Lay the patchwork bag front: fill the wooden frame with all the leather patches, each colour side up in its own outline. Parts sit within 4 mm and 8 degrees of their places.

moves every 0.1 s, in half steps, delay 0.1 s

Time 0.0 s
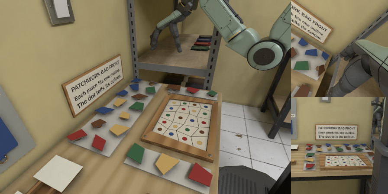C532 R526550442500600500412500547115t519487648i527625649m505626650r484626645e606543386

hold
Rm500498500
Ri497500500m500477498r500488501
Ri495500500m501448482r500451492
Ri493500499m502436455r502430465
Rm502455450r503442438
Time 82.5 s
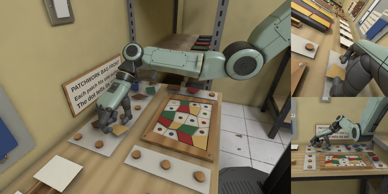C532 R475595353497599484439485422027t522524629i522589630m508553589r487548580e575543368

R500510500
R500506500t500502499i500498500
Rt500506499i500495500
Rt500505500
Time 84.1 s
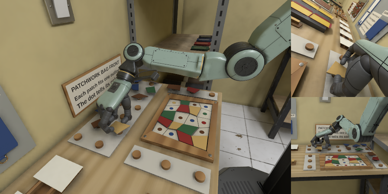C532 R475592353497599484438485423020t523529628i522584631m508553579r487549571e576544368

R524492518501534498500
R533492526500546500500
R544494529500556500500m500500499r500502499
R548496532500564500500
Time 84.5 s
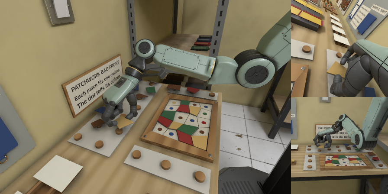C532 R481590357493599485419486444020t523530628i522584631m508554577r487550568e592553365

R550498533500568500500
R549498535500568500500
R550498533502568501500
R548500532503566500500
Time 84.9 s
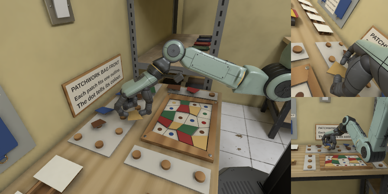C532 R492589365487599490401486491020t523530628i522584631m508554576r487552568e612560359

R547502534501564498500
R546502533501564498500
R546502533501566498500
R546504533501566498500
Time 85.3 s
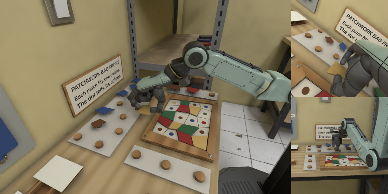C532 R503589374483599498412486545020t523530628i522584631m508554576r487552568e623562355

R547506534501568498500
R549506535502570497500
R552506537502574497500
R554508539502578497500
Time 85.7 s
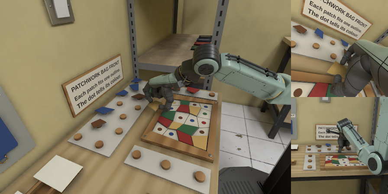C532 R513590381484599506441486579020t523530628i522584631m508554576r487552568e626563354

R554510539502578497500t499505499i502491496
R554512539500578497500
R550512536500574497500
R544512534501566496500
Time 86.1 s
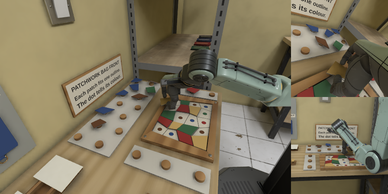C532 R525592390489599513495487599021t523529628i523584631m508554576r487552568e619562354

R530512523501546496500
R517514513501528496500
R508508506500514497500
hold
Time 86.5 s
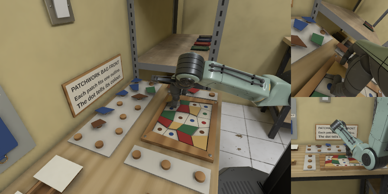C532 R531594394495599516525486596021t523529628i523584631m508554576r487552568e615561354

hold
R500500500501500498500
hold
hold
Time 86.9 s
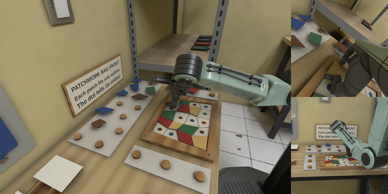C532 R531594394496599516525486596021t523529628i523584631m508554576r487552568e614561354

R502504497495494504500
R504506495491490508500
R504506498495492506500
R500504500
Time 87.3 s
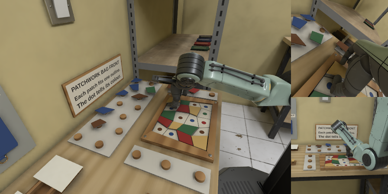C532 R532595394492599512521490597021t523529628i523584631m508554576r487552568e618562354

R498504499
hold
hold
hold
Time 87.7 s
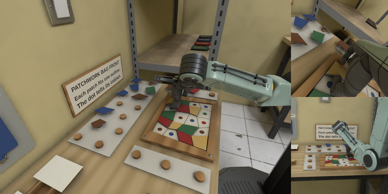C532 R531596394491599512521490597021t523529628i523584631m508554576r487552568e618562354

hold
hold
R500498500t500504499i501494497
Rt500501500i500498499
Rt500499500i500501500
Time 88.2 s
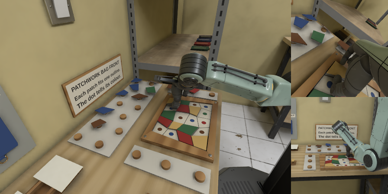C532 R532595394491599512521490597021t523529628i523584631m508554576r487552568e618562354

hold
Rt500499500i500501500
Rt500498500i500501500
Rt500496500i500503500m500499503r500499502
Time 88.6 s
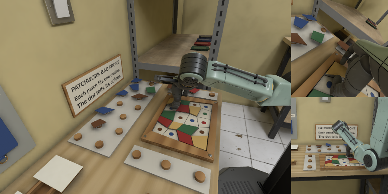C532 R532595394491599512521490597023t523528628i523585631m508554576r487552568e618562354

Rt499495500i499505500m500499507r500498506
Rm500498509r500499506
Rm500500507r500499507
Rm500500506r500499506
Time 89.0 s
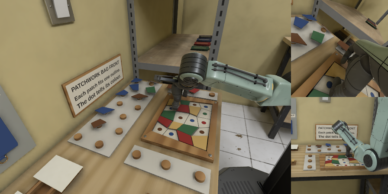C532 R532595394491599512521490597029t522523628i522590631m508552584r487550574e618562354

R500496500m500501504r500498505
R500490500
R500484500
R498482499t500502500i500498499m500500501
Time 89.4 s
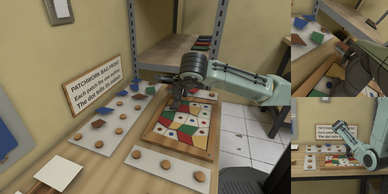C532 R532594394491599512521490597030t522523628i522590631m508553589r487548579e618562354

R488484499499502502500t500501501i500499500
R472484496499502504500t500503500i500497499m500500499r500500499
R446486491501504508500t501500500i500499500m499500500r500500501
R420490486500506513500t500501500m500500501r500500501
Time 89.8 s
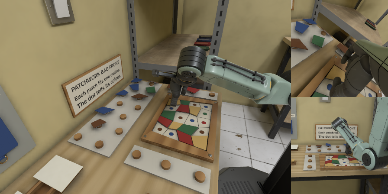C532 R527590393489599512522491597027t522525629i522588630m508553589r487548579e612560354

R401492484501506516500t500504499i500497499m500500499r500500499
R395494482501506516500t500501500i500499500m501500500r500500499
R392496480502508517500t500502500i500498500
R392496480501508518500t500499500i500500501m500500501r500500501
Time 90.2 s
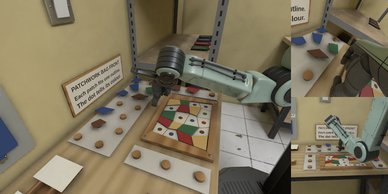C532 R505589389479597514528493596024t522527628i522587630m508553589r487548579e594555353

R392498483501508518500
R395502482502508517500
R402504483502506517500
R409504483501506516500
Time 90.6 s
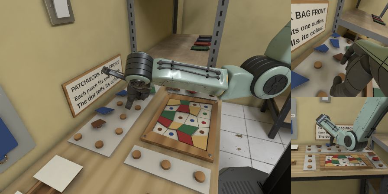C532 R479589385467593518536495593024t522526628i522586631m508553590r487548580e576545350

R420504486502504514500
R433504489501504511500
R442506490501504511500
R449508491501504508500
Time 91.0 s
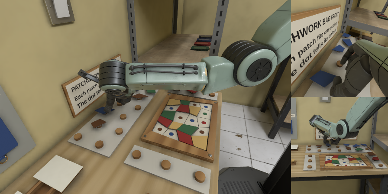C532 R463590383460589520540497592025t522526628i522586631m508553590r487548580e562533348

R460512492501502506500
R474510495501502506500
R488506499
hold
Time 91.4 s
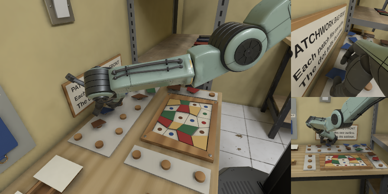C532 R456592382457588522542498591025t522526628i522586631m508553590r487548580e555524347

hold
hold
R501508498
R500514497500498500500
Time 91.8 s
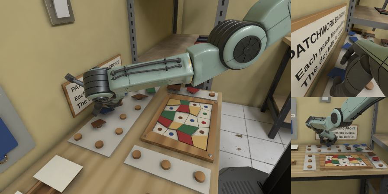C532 R456593382457588522542498591025t522526628i522586631m508553590r487548580e555524347

R500514497
R500512497
R500508500
R500504500t500501501i500498500
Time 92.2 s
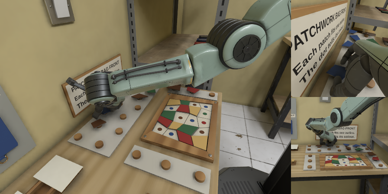C532 R456595381457588521541498591025t522526628i522586631m508553590r487548580e554523347

Rt500505501i500495500
Rt500505500i500495500
Ri501495500
Rt500499499i500499499
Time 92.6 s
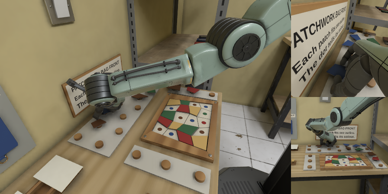C532 R456595381457588521541498591019t522529629i523582631m508553590r487548580e554523347

Rt501500499i501497498m500500499r500500499
Rt501504498i501494497m500499496r500500496
Rt501507498i501493498
Rm500500496r500500496
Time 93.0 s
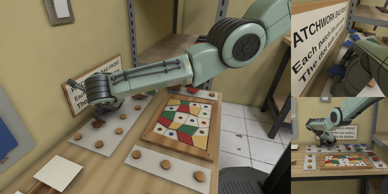C532 R456596381457588521541498591019t523529629i523582630m508552587r487548577e554523347

R500496500t500507498i501492498m500500496r500500497
R500492500m500500496r500500497
R500486500m500500496r500500497
R503482500m500500496r500501497
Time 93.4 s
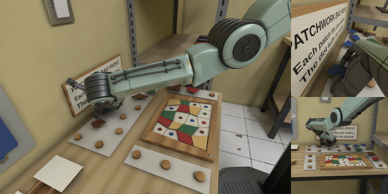C532 R456594381457588521541498591019t523529629i523581631m508552582r487548573e555524347

R513482503500498500500
R526486505500496500500m500500497r500501497
R541490506500494500500
R550494503500492500500i501492497m500501498r500501498
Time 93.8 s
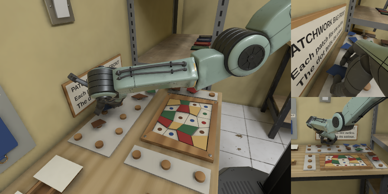C532 R461590382456588520538498592019t523529629i523581631m508552578r487550569e564534348

R553498503500492500500
R553498503500492500500m500502499r500502499
R563498503502490501500
R573500503502488501500
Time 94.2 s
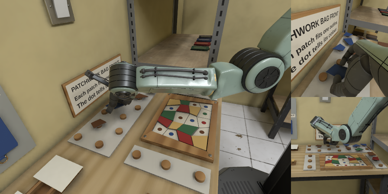C532 R472590382455588517532498595020t523529629i523581631m508554576r487551568e579547349

R578500504500488500500
R586500506500488500500
R596504506501484498500
R603506504501482498500
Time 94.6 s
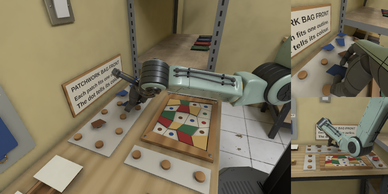C532 R490590383454588512523498597020t523529629i523581631m508554576r487552568e601557352

R608508505500484500500
R610510504500484500500
R608514505500482500500
R595516505500484500500
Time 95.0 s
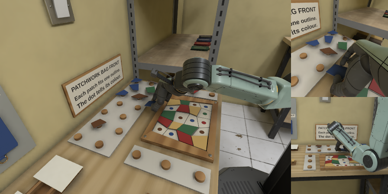C532 R517592383452588505508498600020t523529629i523581631m508554576r487552568e629563354

R566518503500490500500
R536516502500494500500
R513510500
R503504500501500498500
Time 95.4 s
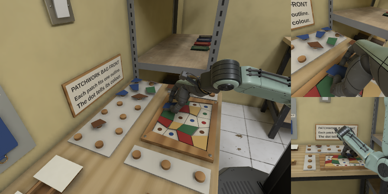C532 R527595384452588502502498600020t523529629i523581631m508554576r487552568e642563354

hold
Rt499507497
hold
R498502499500496500500
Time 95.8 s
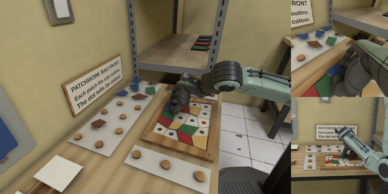C532 R527595384452588503502498600020t522529629i523581631m508554576r487552568e642563354

R497504498500494500500
R498504499
R500504500
hold
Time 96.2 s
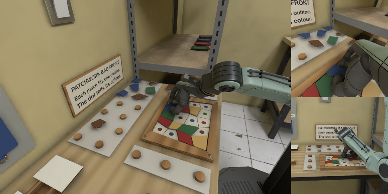C532 R526595383452588502499498600020t522529629i523582631m508554576r487552568e642563354

hold
hold
R500500500500502500500
hold
hold
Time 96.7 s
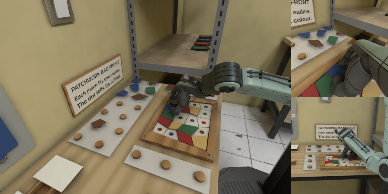C532 R526596384452588502500498600020t522529629i523582631m508554576r487552568e642563354

Rt500505498i501493497
Rt500502499i500498499
Rt500499500i500501500
hold
Rt500498500i500501500
Rt500497500i499504500m500499504r500498504
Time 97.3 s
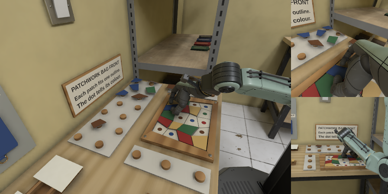C532 R526596384452588502500498600021t522528629i523582631m508554576r487552568e642563354

Rt500496500i499506500m500500507r500497507
Ri500504499m500500507r500497508
Rt500499499i500502499m500500507r500499507
Rm500499506
